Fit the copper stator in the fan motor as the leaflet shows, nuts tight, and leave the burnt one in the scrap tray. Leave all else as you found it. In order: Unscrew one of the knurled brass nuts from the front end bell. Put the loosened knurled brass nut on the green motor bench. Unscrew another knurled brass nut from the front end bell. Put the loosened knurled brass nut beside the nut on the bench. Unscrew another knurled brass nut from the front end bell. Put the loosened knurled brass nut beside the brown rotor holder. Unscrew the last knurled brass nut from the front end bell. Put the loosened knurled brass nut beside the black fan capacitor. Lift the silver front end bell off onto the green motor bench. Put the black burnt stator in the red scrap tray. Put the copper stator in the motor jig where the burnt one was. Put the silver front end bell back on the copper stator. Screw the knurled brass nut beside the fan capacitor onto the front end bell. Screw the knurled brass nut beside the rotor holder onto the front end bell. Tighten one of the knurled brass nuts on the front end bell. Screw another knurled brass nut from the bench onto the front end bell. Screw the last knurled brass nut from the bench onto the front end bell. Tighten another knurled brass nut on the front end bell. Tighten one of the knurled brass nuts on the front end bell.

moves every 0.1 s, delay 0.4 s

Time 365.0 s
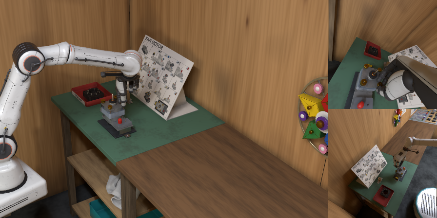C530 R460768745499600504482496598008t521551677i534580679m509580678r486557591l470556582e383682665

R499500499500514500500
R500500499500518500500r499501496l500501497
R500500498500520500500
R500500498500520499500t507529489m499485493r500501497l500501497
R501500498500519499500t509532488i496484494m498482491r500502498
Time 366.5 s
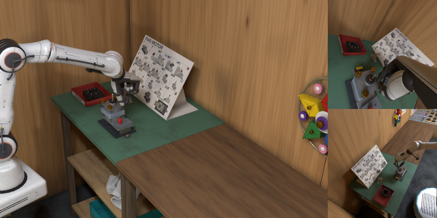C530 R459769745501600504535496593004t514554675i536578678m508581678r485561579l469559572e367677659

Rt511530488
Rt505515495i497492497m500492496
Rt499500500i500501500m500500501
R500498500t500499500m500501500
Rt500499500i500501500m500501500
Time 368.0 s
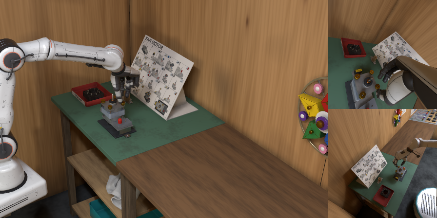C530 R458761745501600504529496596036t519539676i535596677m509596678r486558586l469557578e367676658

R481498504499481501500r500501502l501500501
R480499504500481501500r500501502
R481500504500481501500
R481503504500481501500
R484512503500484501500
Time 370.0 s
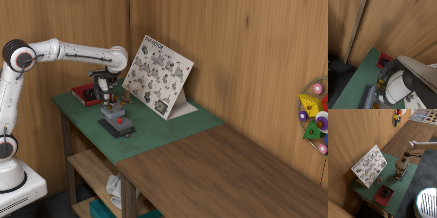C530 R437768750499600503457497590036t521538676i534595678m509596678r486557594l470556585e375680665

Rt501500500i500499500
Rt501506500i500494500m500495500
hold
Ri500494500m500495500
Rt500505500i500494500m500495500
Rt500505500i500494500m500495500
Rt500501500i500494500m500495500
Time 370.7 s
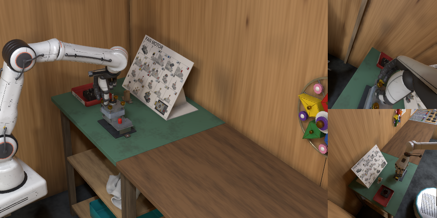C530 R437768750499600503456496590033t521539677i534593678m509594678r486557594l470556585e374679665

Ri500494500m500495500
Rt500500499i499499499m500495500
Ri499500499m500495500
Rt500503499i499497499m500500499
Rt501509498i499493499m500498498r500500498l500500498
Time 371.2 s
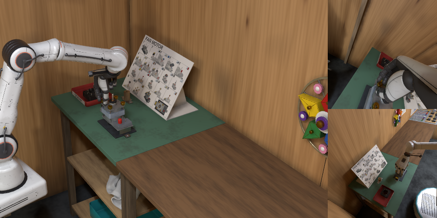C530 R437768750499600503456496590019t521545677i534584679m509586678r486557594l470556585e374679665

Rr500500497l500500497
Rt501508498r500501497
Rt500506498m500498499r500501497l500501498
Rt500507498i499495498m500497499l500501498
Rt501508498i499494498r500500498
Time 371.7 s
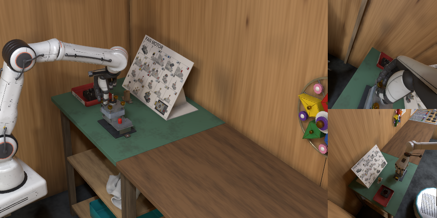C530 R437768750499600503456496590016t521545677i534582679m509582677r486557594l470556585e374679665

R500499499500505500500i499493498m500496499r499500498l501500498
R500500499500513500500t501509498
R500500498500518499500t501510497i498493497m500496498r500501498
R500500498501519499500t502511497i498492497m500496498l500500499
R500500498501520499500
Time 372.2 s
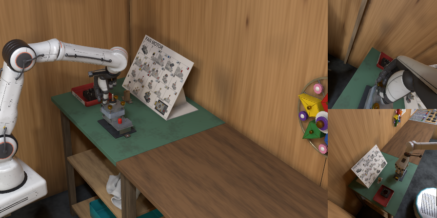C530 R437769750498600504456496590011t521549676i534581678m509581677r486558589l469557581e375680665

R500500498500520499500t503512497i498491497m500494498r500500499l500501499
R500500498500519499500t503513497
R500500498500519499500t503514496i498490497m499493497r499500498l501500499
R500500498500519499500
R500500498500519499500t504515495i497488496m499492496r500501499l501500499
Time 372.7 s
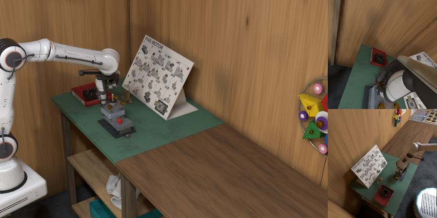C530 R437769750499600504486496599009t520550675i534580678m509581677r486558587l469557579e366676660

R500499498500519499500t504516495r500501499
R500499497500519499500t504517494i497487495l500501499
R500499497500519499500
R500499497500519499500t504518494i496486495m500491496r500501498l500500499
R500499498500514499500
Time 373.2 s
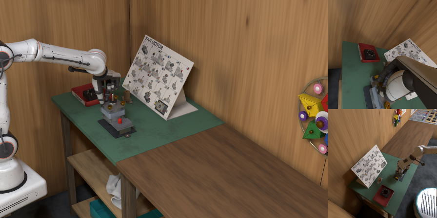C530 R437769750500600504523496597008t521551676i535581678m508580677r486558585l470557577e357675654

R500499498500507499500t504520493i496484494m500490495l501500499
hold
Rt504522492i496483493m499489495r500500499l501501499
hold
Rt502510497i498492498m500495498
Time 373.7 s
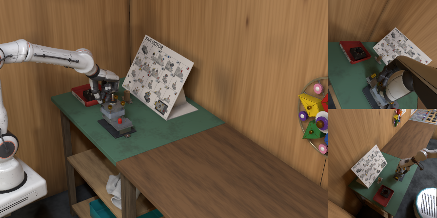C530 R437769749501600504554496584008t521551675i534581679m509580677r486560583l469558576e350674650

R500498497t501500500i500501500m501500500r500500501l500499501
Rt500499500i500501500m501501500
R500498499t500498500i500501500m500501500
R499497500t500498500i499501500m500501499
R499496501t500497500i499502499m500503499
R499497501500495500500t500492501i500511499m500510500r500499503l500500502
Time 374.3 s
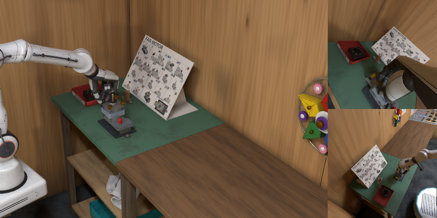C530 R437769749502600504555495583010t521551676i536583679m509582678r486560583l469558575e350674649

R499499500499488500500i499510499r499501505l501498506
R500500499500484500500i499506500r499501505
R501499499500483500500i499500500r500500504l501499505
R501500499500483500500r500500503
R501499500500483501500r500499502l500500502
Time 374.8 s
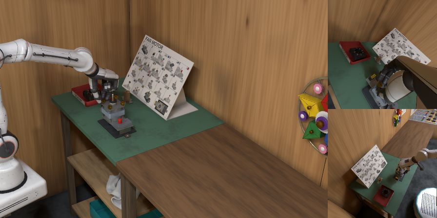C530 R436768749502600504551496586024t521544676i535590678m509589677r486559585l469557577e350674649

R500500499500483501500r500499502
R501499499501484501500
R501500499500484500500r500499502l501500501
R501500500500483500500
R500500500500483501500r500499501
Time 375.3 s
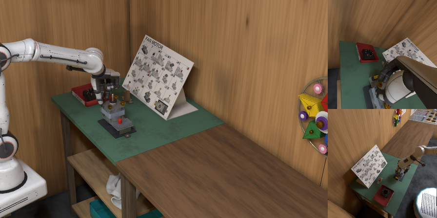C530 R437768750501600504520496598030t521541677i534593678m509593678r486559591l469556584e355674653

R501500499500483501500r500499501
R501500499500483501500
R500501500499484500500
R500502500499484500500
R500502499500483501500
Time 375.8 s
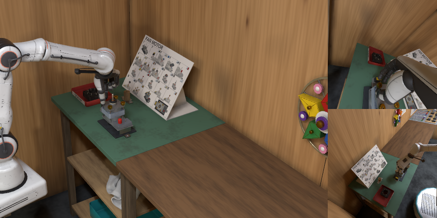C530 R437768750500600504488496599030t521541677i534593678m509593678r486558593l470555585e363676658

R501501499500487501500
hold
hold
hold
Rt500505500i500495500m500496500
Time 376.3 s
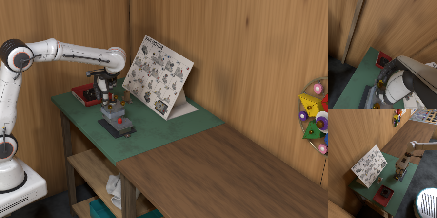C530 R437768750499600504458496591030t522541677i534593678m509593678r486557594l470556585e373679664

hold
Ri500495500m500496500
Rt500499500i500495500m500496500
Rt500498500i500495500m500496500
Ri500495500m500495500
Ri500494500m500495500
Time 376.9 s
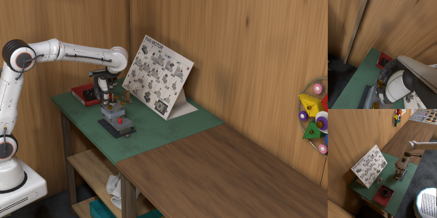C530 R437768750499600504456496590024t521544677i534589678m509590678r486557594l470556585e374679665

Ri499499500m500495500
Rm500495500
Rt500505499i499495498m500499499r500500499l500500499
Rt501516496i499490497m499494497r500500496l500500497
Rt503527491i497484495m499489494r500500496l501500496
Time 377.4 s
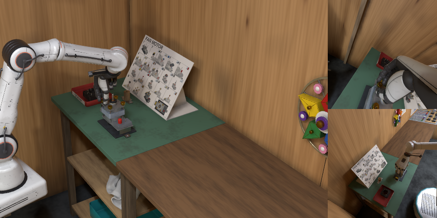C530 R437768750498600504457496590017t521544677i534582679m509583678r486557594l470556585e374679665

Rt503531488i496482493m499486492r500500496l501501496
Ri496481493m499487494r500500496l501501496
Ri496480493m499487494r500500496l501501496
Rt503529489i496480492r500501496l501501497
R500499499500505500500r500501496l500501497
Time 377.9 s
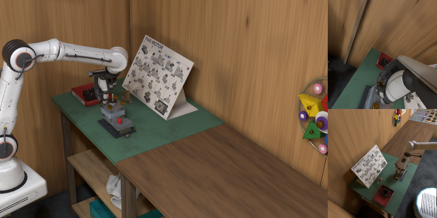C530 R437769750498600504457496590009t522550675i534581678m509579677r486557590l470556581e374679665

R500500499500513500500r500501496l500501497
R500500498500518499500
R500500498500519499500i495483493r499501497l500501497
R500500498500519499500
R500500498500520499500t507529489i495483493r499502498l500501498
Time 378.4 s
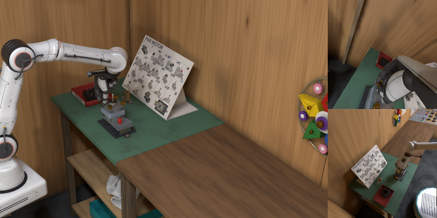C530 R437769750498600504462496592007t520550675i535579678m509578676r486558584l470558576e374679665

R500500498500520499500
R500500498500519499500
R500500497500519499500t508529489i495482493r500502499
R500499497500520499500
R500499497500519499500
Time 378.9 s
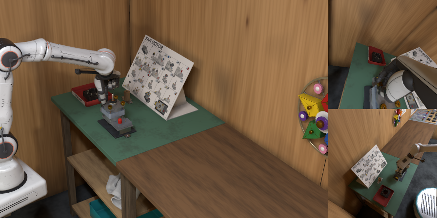C530 R437769750499600504498496600007t518551675i535578678m509579677r486559580l469559572e364676659

R500499497500519499500
R500499497500520499500t509528489i494481492m499485493
R500500497500520499500
R500499497500514499500
R500499497499506499500
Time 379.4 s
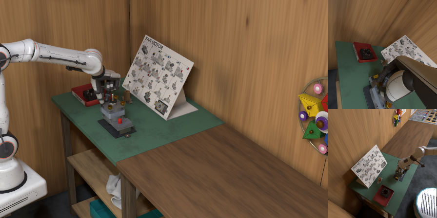C530 R437769750500600504533496594006t518552675i535579678m509580677r486561579l469559572e355674653

R501500497499502500500t510528489
hold
Rt510527490
R500499496t505513496i497491497m500493497
Rt500499500i500501500m500499500
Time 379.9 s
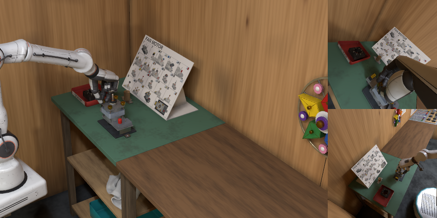C530 R437769750502600504555496584007t518551675i535579678m509580677r486561579l469559572e350674649

R500498497m500501500
Rt500498500i500501499m500501499
R500498499t500498500i499501499m500501499
R499497500t500496500i499502499m500502499
R499497500500496500500t501491501i500511500m500509500r500499502l500499502
R500498500500489500500t502493501i499511499m500510500r500497509l501497507
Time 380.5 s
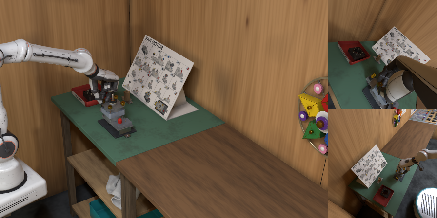C530 R437769749502600504555496584010t518550675i535582679m509583678r486561579l469559572e350674649

R501499499499484500500t502496501i499507500m500506500r500498506l501498505
R500500499500483500500t502499501i499501500m500501500r500499504l501498508
R500500500500483500500r500497505
R501499500500483500500i500499500l501499506
R501500500500483501500i500499500r500499504l501500503
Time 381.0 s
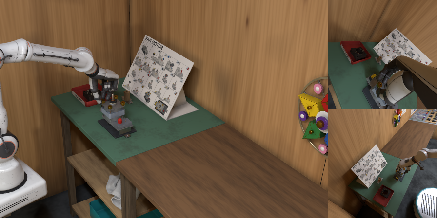C530 R437768749502600503548496587028t519542676i535592678m509591678r486559583l469558575e351674650

R500500499501483501500r500501502
R501500499500483501500r500501502
R501500499500483501500r500501502
R500500499500484501500
R500500499500484500500
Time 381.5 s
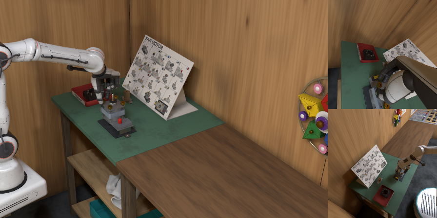C530 R437768750501600503518497598030t521541677i534593678m509592678r486556591l470555584e357675654

R501500499500483500500
R501501500500483501500
R500501500499483501500
R500502499499484500500
R500501499500488500500
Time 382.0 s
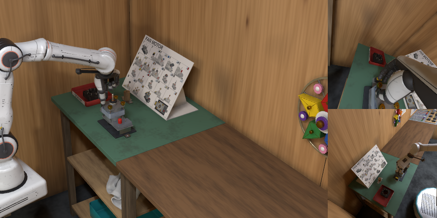C530 R437768750500600504486496599030t521541677i534592678m509592678r486557594l470556584e365676659

R500500499500495501500
R500500499
hold
Rt500501500i500499500
Rt500505500i500495500m500496500
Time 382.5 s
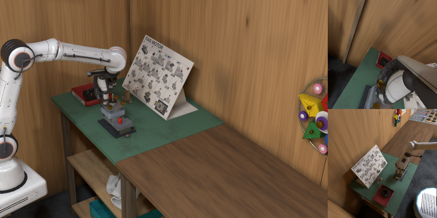C530 R437768750499600504457496590030t521541677i534592678m509592678r486557594l470556584e374679665

Ri500495500
Rt500505500i500495500m500496500
Rt500501500i500495500m500496500
Ri500495500m500496500
Rt500500499i500494500m500496500
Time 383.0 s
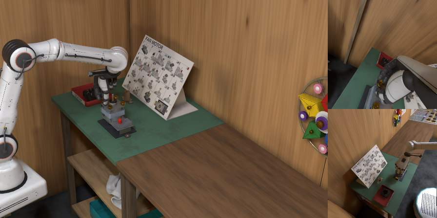C530 R437768750498600503457496590025t521544677i534589678m509590678r486557594l470556584e374679665

Ri500499499m500496500
Ri500500499m500496500
Rm500495500
Rm500500499
Rt501509498i499496499m500497498r500500498l500500499
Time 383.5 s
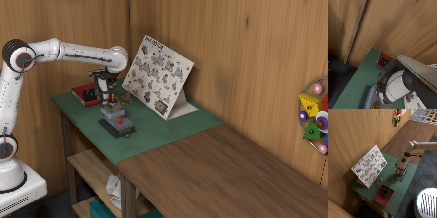C530 R437768750498600503457496590017t521544677i534583679m509584678r486557594l470556584e374679665

Rt502520494i498490497m499492496r500500496l500500496
Rt503530489i497485495m499486494r500500496l501500496
Rt503529489i497485494m499486493r500500496l501501496
Ri497485494m499486493r500500496l501501496
Rt503528489m499486493r500501496
R500499499500505500500r500501496l500501497
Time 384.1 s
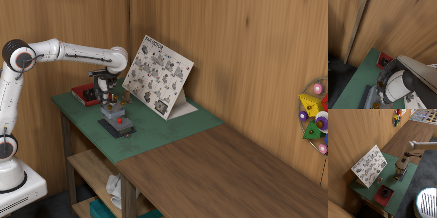C530 R437769750498600503457496590010t522550675i534582677m509581677r486557592l470556583e374679665

R500499499500513500500i496485494r499501496l500501497
R500499499500518499500
R500499499500520499500t504528489r499501497l500501497
R500500499501519499500
R500500499501519499500m500485493r500502498l500501498
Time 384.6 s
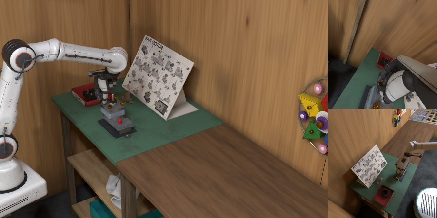C530 R437769750498600503459496591007t522551675i534581677m508579677r486558585l470557577e374679665

R501499499500517499500
R501500499500511499500
R501500498500508499500t507528489r500502499
R501499498500507500500
R500500499500498500500
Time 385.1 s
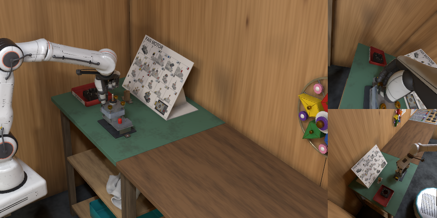C530 R437769750499600504493496600008t519551675i534580677m508581677r486559581l469559573e364676659

hold
hold
Rt508528489m498484492
hold
R500499499500500500500t504516495i498492497m500491496
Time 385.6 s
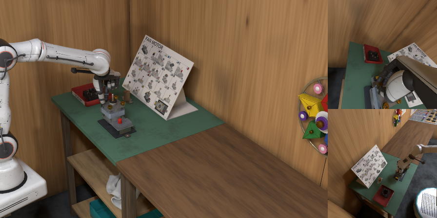C530 R437769750500600504505496600008t519551675i534580677m509581677r486561580l469559572e361675657

Rt500501500i500499500m501500500
Rt500499500i500501500m501501500
R500499499t500499500i500502500m500501500
R500498499t500499500i500502500m501502500
R500497499t500498500i500502500m501502500
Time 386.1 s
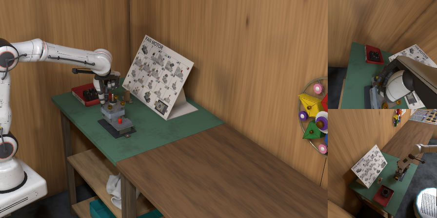C530 R437769750500600504502496600009t519551675i534581677m509581677r486561580l469559572e361675657

R500492500t501491500i500508500m500510500r500499502l500499502
R500485500t502486501i500516500m500517500r500499505l501497508
R500477499t502482501i499520500m499518500r500498505l500499506
R500469497500501500500t501485501i500515500m500514500r500497509l501499503
R501461493499505500500r500498507l501500502
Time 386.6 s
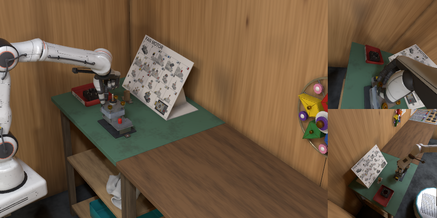C530 R437768750500600504503496600016t519548675i534585678m510585678r486561580l469559572e361675657

R503458486498511500500m500503500r500499507l501500502
R505460481498514501500r500500503l500500502
R505463481498514501500r500500502l500500502
R504470485498512500500l500500502
R502477489499509500500l500500502
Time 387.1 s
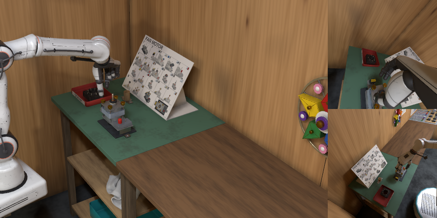C530 R437752748500600503508497600059t521526677i534607678m509607678r486557591l469557580e358675654

R501486492499505500500
R501493496499502500500l501499501
Rl501499501
Rl501499501
hold
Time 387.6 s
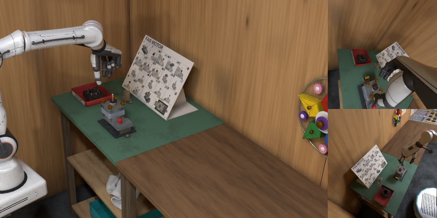C530 R439736740500600501530499595060t521525677i534607678m509607678r486557593l469557583e350674649

hold
hold
hold
hold
hold
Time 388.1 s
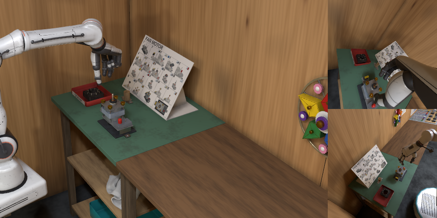C530 R440735739500600500531500595060t521525677i534607678m509607678r486557594l470555584e349674648

hold
hold
hold
hold
hold
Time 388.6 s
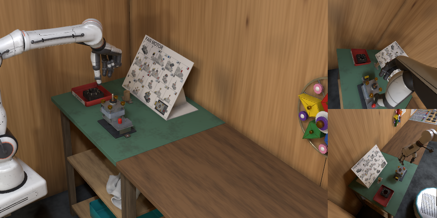C530 R440735739500600500531500595060t521525677i534607678m509607678r486557594l470555584e349674648

done
